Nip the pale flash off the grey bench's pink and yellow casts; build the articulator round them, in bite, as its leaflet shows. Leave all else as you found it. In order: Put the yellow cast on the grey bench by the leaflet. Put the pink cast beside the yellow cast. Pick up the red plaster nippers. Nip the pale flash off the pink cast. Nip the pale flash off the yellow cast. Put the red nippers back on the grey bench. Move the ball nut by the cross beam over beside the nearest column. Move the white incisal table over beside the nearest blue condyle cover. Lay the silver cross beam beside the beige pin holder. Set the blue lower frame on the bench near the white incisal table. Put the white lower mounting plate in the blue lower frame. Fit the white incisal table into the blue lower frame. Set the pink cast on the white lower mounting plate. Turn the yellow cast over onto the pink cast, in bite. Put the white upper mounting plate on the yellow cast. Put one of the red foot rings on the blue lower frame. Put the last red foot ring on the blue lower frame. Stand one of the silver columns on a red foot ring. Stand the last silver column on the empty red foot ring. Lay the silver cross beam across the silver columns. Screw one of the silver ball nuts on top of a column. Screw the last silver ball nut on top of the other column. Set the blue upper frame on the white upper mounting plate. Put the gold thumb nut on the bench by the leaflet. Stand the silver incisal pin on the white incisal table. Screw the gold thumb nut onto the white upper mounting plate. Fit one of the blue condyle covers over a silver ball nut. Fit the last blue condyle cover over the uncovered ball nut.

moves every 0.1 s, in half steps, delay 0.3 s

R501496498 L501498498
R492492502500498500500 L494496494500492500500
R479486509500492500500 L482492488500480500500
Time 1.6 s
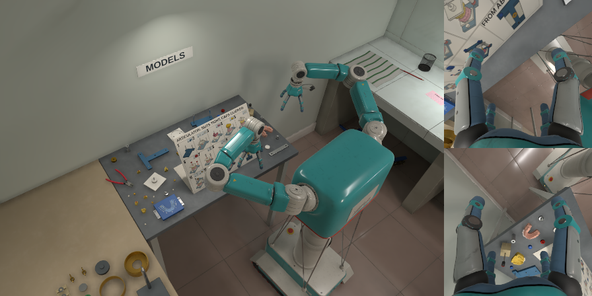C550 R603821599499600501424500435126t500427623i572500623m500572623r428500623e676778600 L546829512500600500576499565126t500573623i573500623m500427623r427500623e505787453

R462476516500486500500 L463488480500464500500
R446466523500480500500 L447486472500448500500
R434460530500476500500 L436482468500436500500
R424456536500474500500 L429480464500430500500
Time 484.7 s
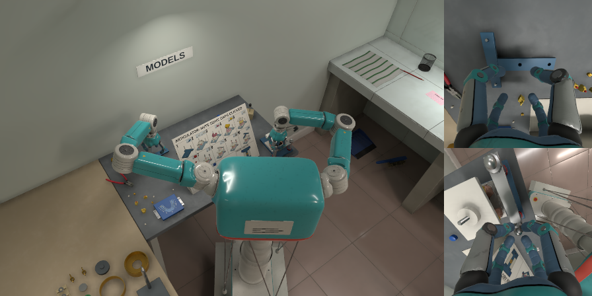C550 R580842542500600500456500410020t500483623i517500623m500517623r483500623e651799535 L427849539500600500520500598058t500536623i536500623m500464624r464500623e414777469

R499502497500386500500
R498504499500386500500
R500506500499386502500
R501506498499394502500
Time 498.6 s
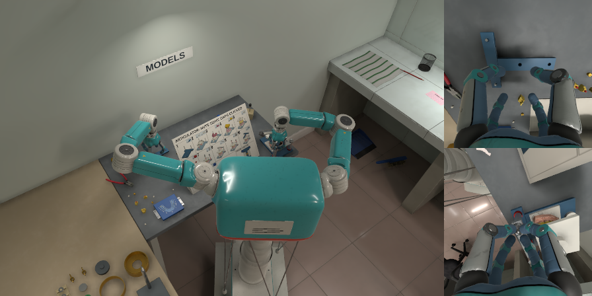C550 R580842542500600500548500588014t500487621i513500622m500514623r485500622e651800535 L427849539500600500520500598058t500536623i536500623m500464624r464500623e414777469

R499498497499386502500t500498501i502500501m500501501
R501498498499386502500
R500496500500388500500
R498496499500388500500
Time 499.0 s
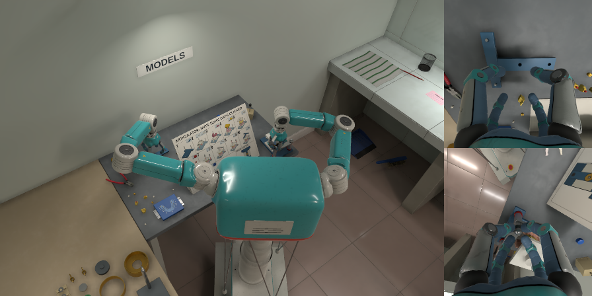C550 R580842542500600500465500594019t500484623i516500623m500517623r483500623e651801535 L427849539500600500520500598058t500536623i536500623m500464623r464500623e414777469

R499498497500386500500
R501498498500386500500e503478499
R501498498499386502500e505470498
R500496500499386502500
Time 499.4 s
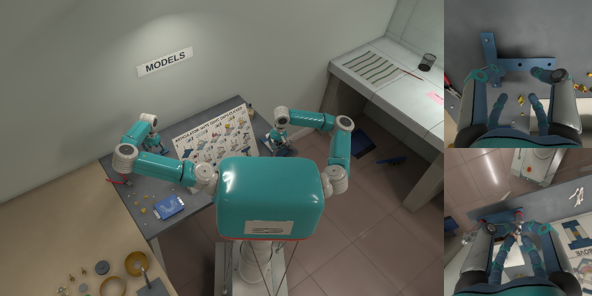C550 R580842542500600500407500536021t500483623i517500623m500517623r483500623e651802535 L427849539500600500520500598058t500536623i536500623m500464624r464500623e414777469

R501498498498386499500
R499498497500386500500
R499498497500386500500
R501496498500386500500
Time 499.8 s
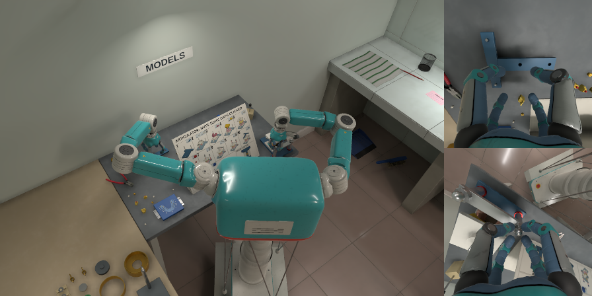C550 R580842542500600500412500453020t500483623i517500623m500517623r483500623e652798535 L427849539500600500520500598058t500536623i536500623m500464624r464500623e414777469

R500496500499388502500
R500498500499388502500e503500499
R501500498500386500500
R501502498500386500500
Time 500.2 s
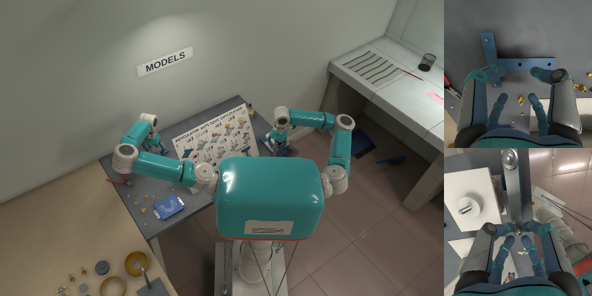C550 R580842542500600500477500403020t500483623i517500623m500517623r483500623e651800535 L427849539500600500520500598058t500536623i536500623m500464623r464500623e414777469

R498504499499386502500
R500506500499386502500
R501506498500394500500
R499502497500434500500
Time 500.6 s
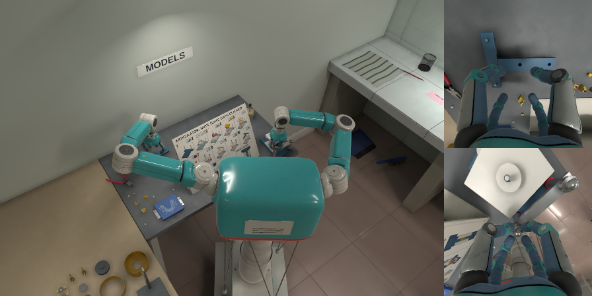C550 R580843542500600500558500418020t500483623i517500623m500517623r483500623e651800535 L427849539500600500520500598058t500536623i536500623m500464623r464500623e414777469

R499500497500476500500
hold
hold
Rt500504500i496500500m500495500r504500500
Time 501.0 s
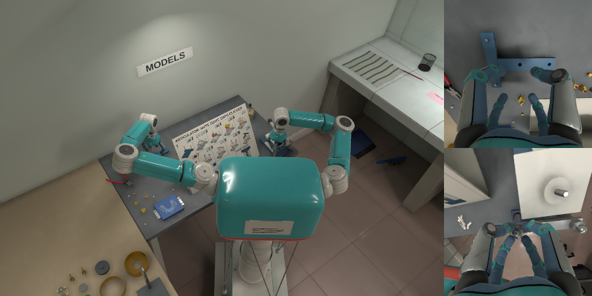C550 R580844542500600500594500466020t500483623i517500623m500517623r483500623e651802535 L427849539500600500520500598058t500536623i536500623m500464624r464500623e414777469

Rt500505500i495500500m500494500r505500500
Rt500505500i495500500m500494500r505500500
Rt500500499i495500500m500499500r501500500
Rt500513493i483500490m500481489r518500490
Rt500524483i468500475m500466473r533500474
